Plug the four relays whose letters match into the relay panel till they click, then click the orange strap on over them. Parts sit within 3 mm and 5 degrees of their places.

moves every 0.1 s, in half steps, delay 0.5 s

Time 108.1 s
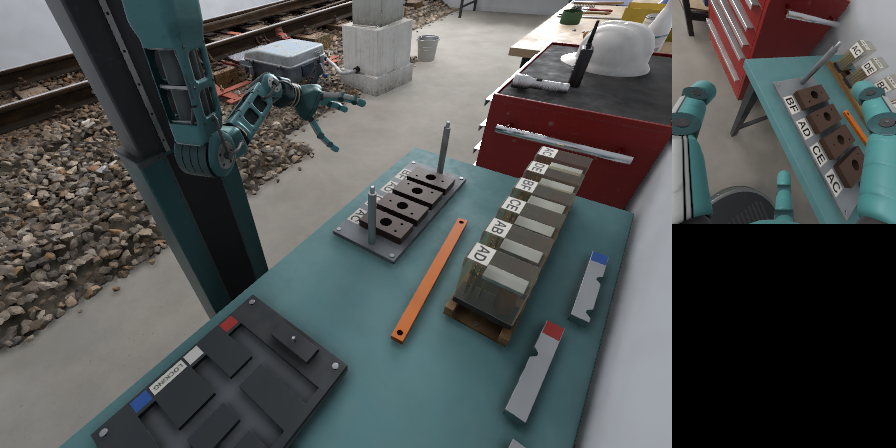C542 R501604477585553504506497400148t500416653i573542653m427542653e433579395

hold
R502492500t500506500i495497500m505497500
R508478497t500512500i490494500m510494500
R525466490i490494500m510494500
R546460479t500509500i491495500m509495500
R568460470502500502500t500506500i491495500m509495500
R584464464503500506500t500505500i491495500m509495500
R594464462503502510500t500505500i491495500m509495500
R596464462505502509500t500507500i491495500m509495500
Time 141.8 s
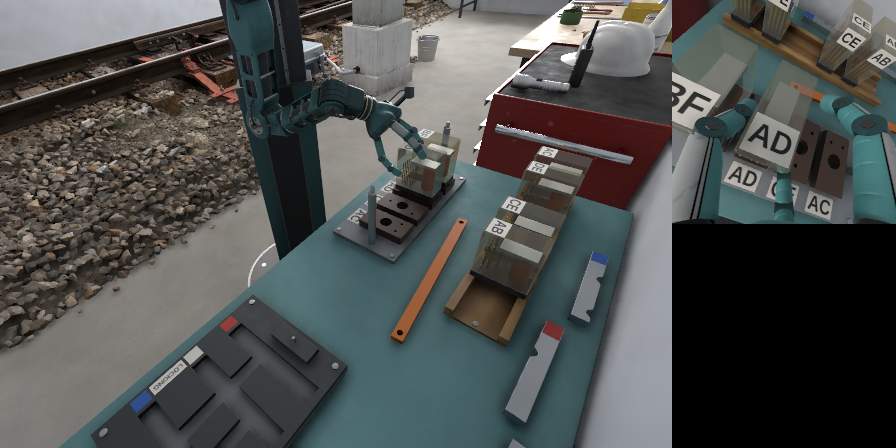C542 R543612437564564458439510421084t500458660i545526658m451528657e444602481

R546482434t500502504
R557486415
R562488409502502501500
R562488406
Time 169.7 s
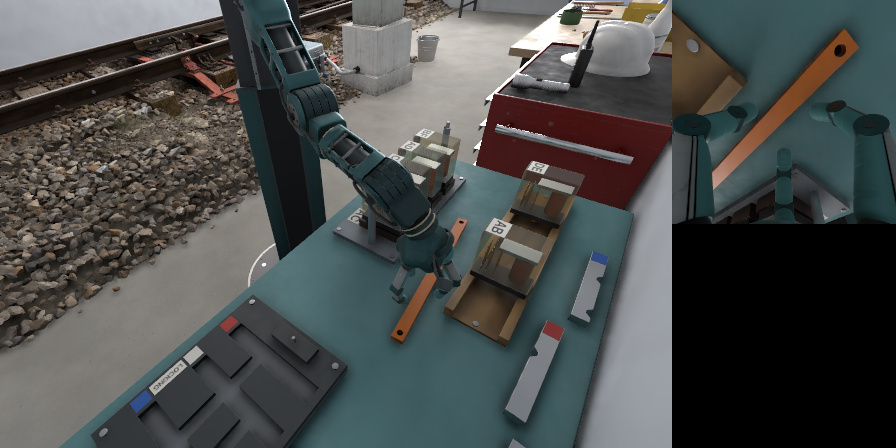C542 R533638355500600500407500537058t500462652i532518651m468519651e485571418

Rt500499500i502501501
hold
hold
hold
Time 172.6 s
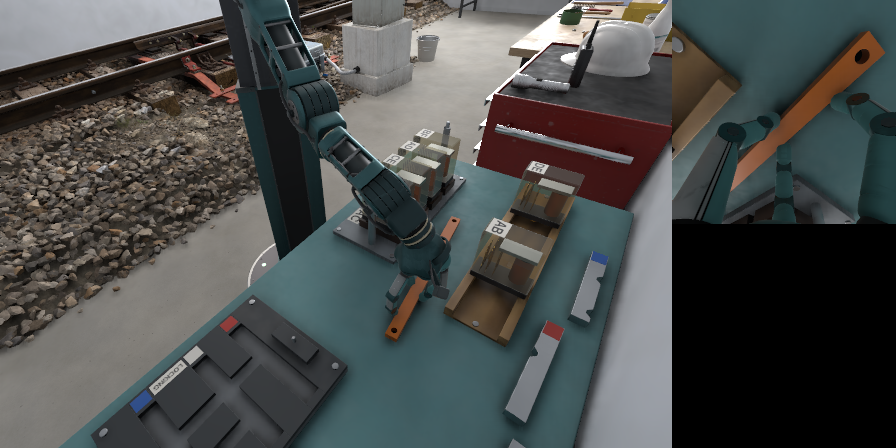C542 R533641355500600500407500537055t500486656i554531652m472516654e485568417

R500464500e501456498
R499476502e502458497
hold
R500498500
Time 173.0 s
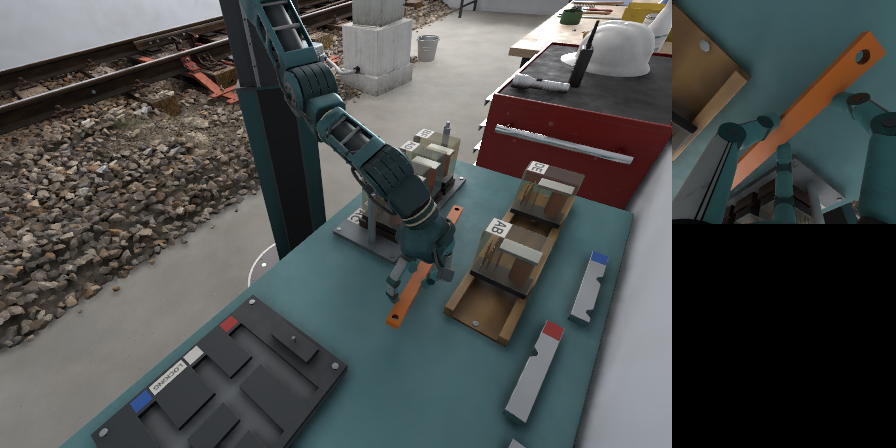C542 R533630355500600500407500537055t500486656i554531652m472516654e485560418

hold
hold
hold
R500480503
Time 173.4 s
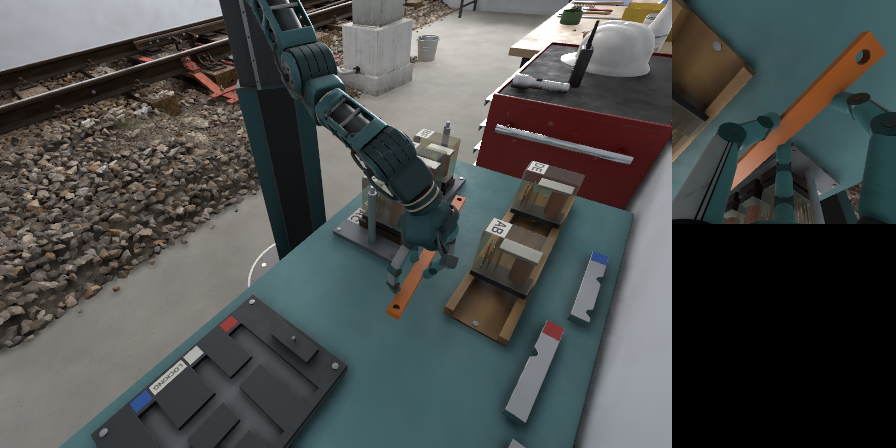C542 R533624355500600500407500537056t500486656i554531652m472516654e485551418

R500460507
R501438521
R501426541501502498500
R502422567501504498500
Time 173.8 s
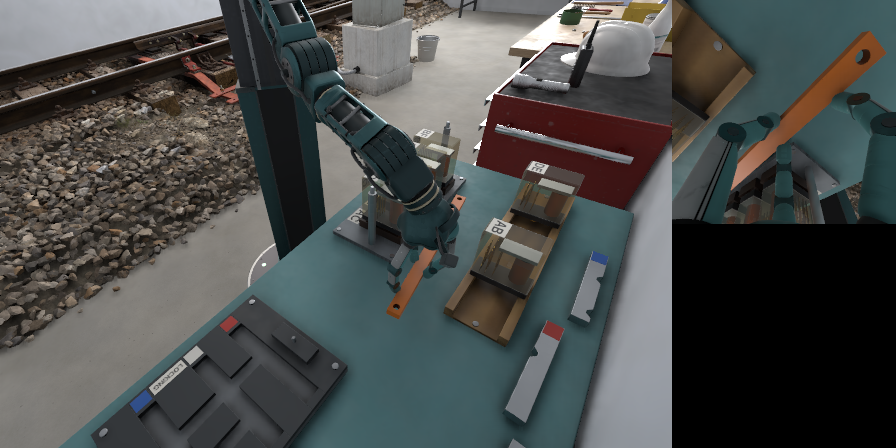C542 R533623355500600500407500537056t500486656i554531652m472516654e485550417

R500430588501506498500
R499440603501506498500
R497448609501508498500
R493458611503508500500
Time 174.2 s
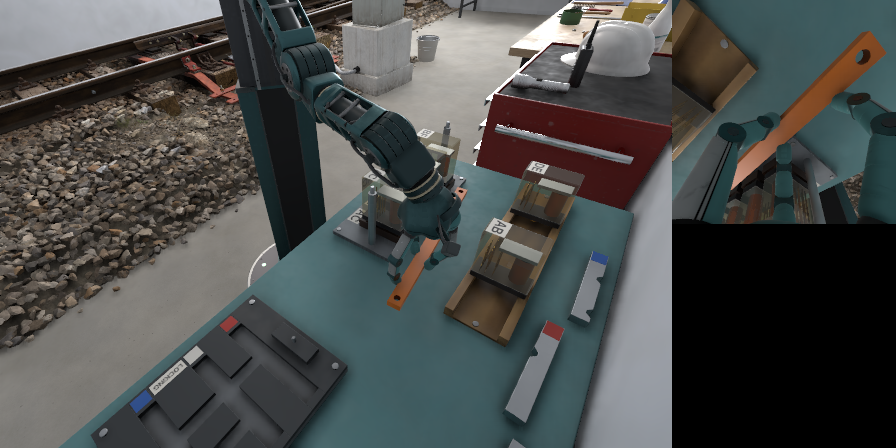C542 R533616356500600500407500537056t500486656i554531652m472516654e484554420

R488466611504508498500
R483476611502506497500
R480484608501504498500
R482490592
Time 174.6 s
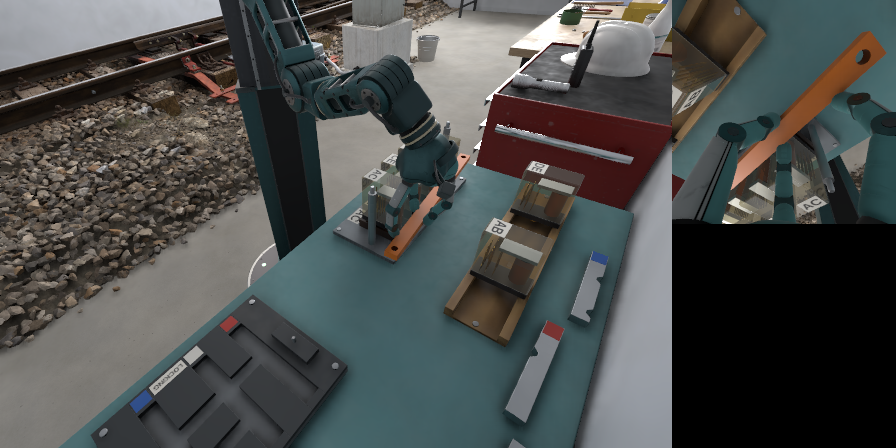C542 R534602373502600499409502541056t500486656i554531652m472516654e481565432

R487494573502502501500
R493504548
R496512528
hold
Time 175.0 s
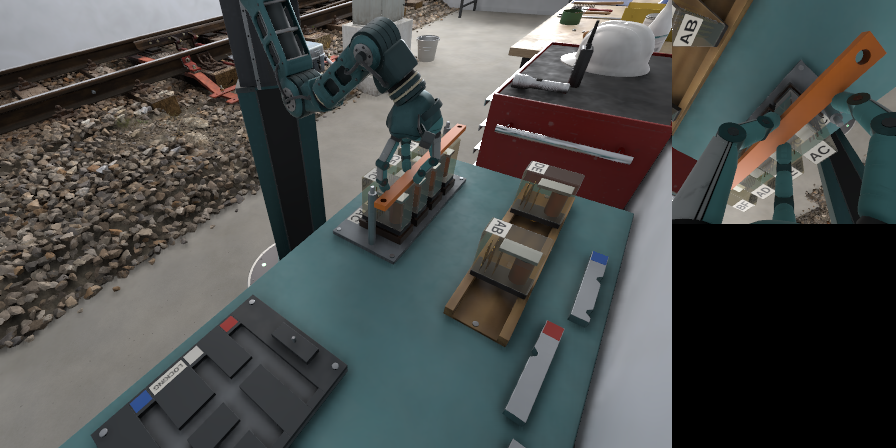C542 R532595395504600499411504545056t500486656i554531652m472516654e478573446

hold
R500500500
hold
hold
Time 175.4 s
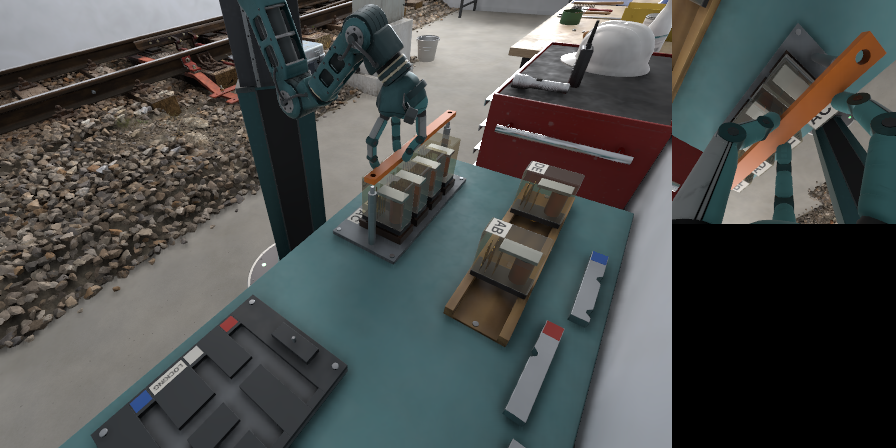C542 R529593411503600499412504547056t500486656i554531652m472516654e474577455

R502504501503500500500
R502510501506502502500
R502514501
R502514501504502501500
R499516502
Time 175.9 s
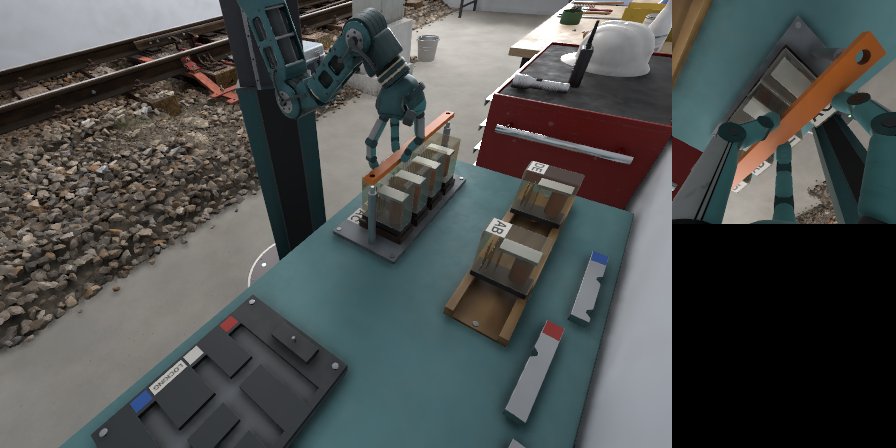C542 R529595412503600499412503547056t500486656i554531652m472516654e473578456

R499516502
R499518502
R500518500
R500518500
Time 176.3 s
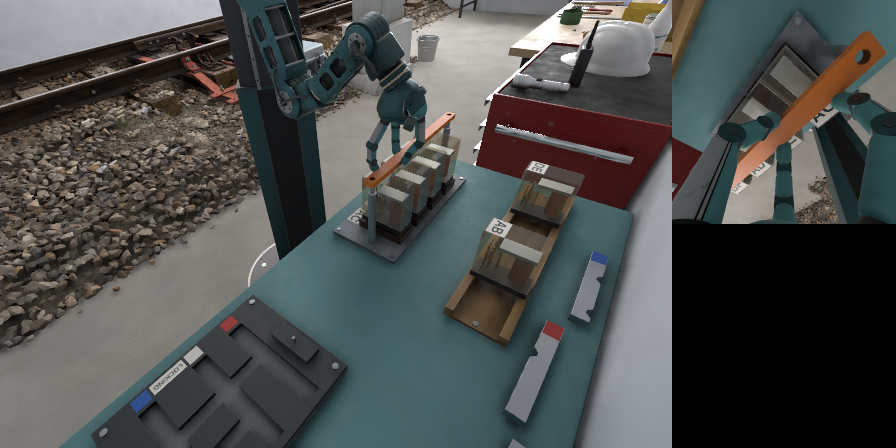C542 R529597412502600502412501548056t500486656i554531652m472516654e473578456

R499514502i494496501m504498497
R499508502i489494501m506497495
R499504502500500500500i485491501
Ri482490501m509495494
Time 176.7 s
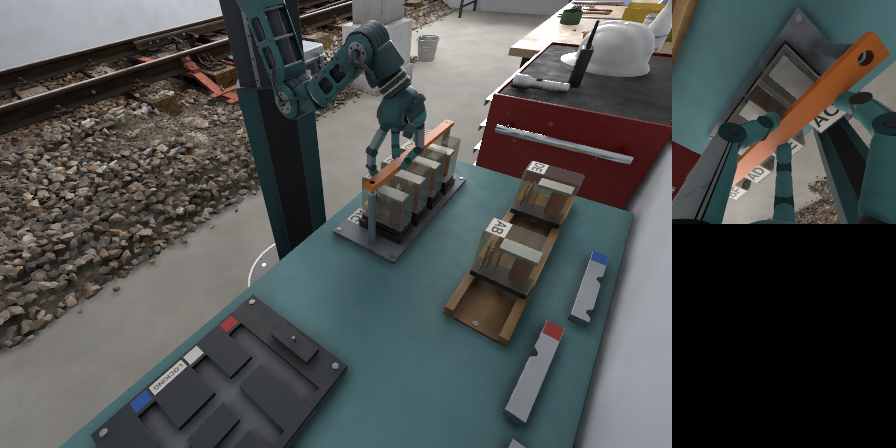C542 R529600413502600502412501548057t500487656i556532652m472516654e472578457

Ri479488500m513493493
R499504502i477487499m516491493
R499510502
R499518502
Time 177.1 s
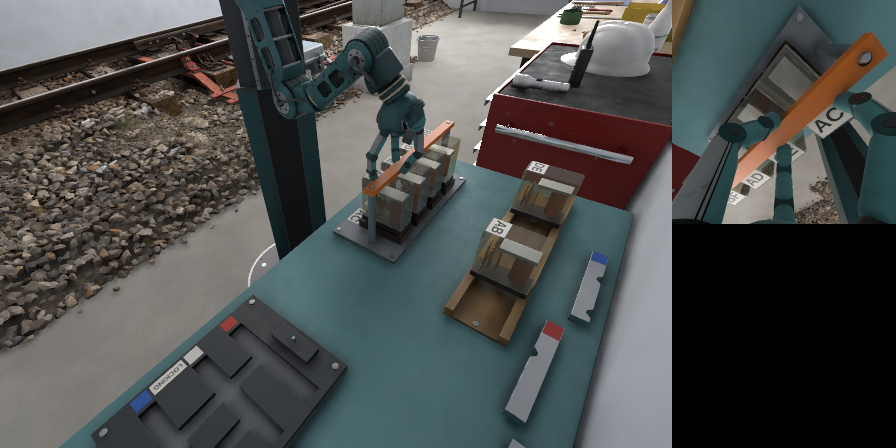C542 R529603412503600503412501548057t500487655i555532652m471517653e471579458

R499524502
R500530503
R500532503
R500534503i497498500m505497502
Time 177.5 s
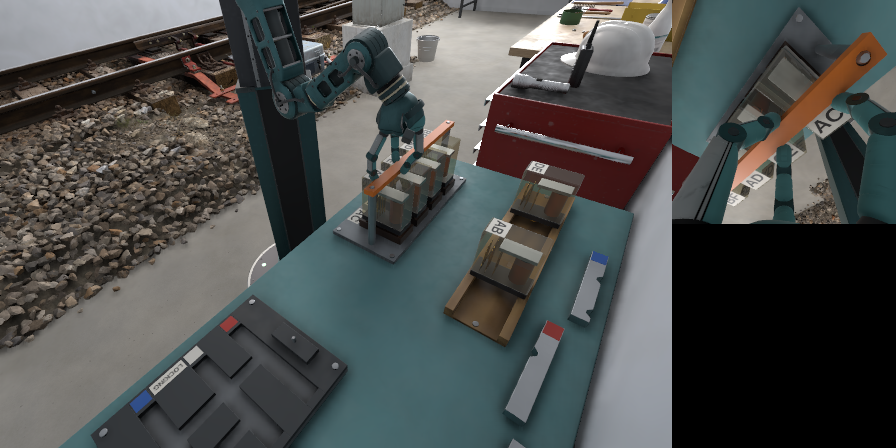C542 R529603412503600502412502548056t500487655i554531653m471516652e471579459

Ri495497501m508495503
Ri494496501m511494503
R499522502i491495502
R499514502i488493502m515491499
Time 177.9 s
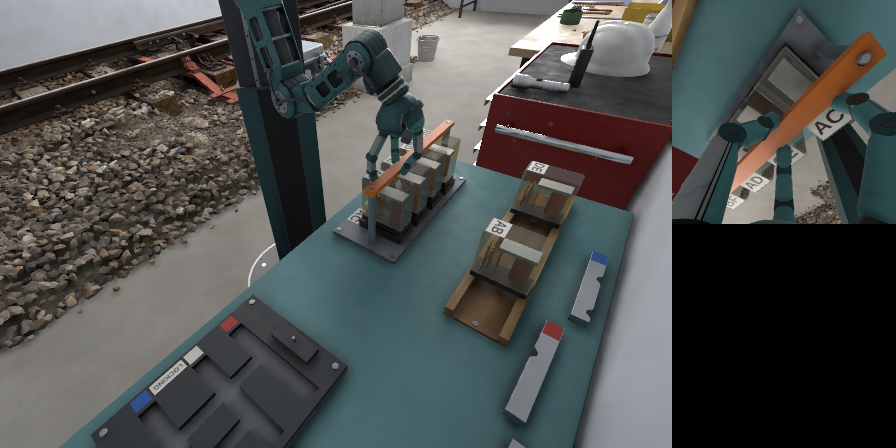C542 R529603412503600500413503548055t500487655i553531652m472516651e470579459

R499506502i485491502m518490496
R499500502
R499498502
R500496503
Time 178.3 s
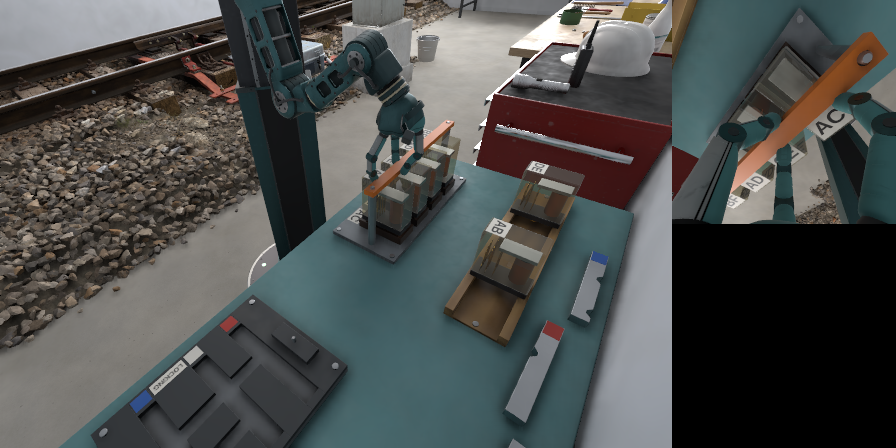C542 R529603412503600501412502548056t500487655i555532652m471517654e471579459

Ri496498499m502499496
Ri495497497m498501496
Rm496502496
Ri491495497m501500495
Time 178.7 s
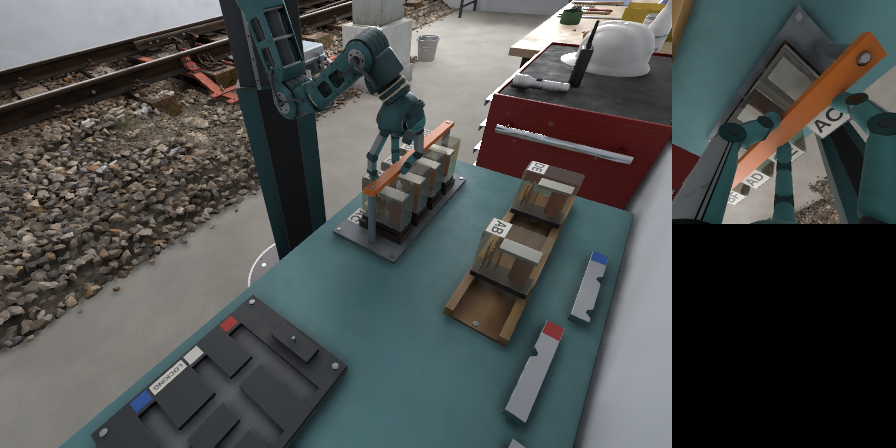C542 R529603412502600503412501548055t500486656i554531653m472516656e471579458

R498502503i488493499m507496494
R498512503i484491501m511494495
R496524502
R498530503
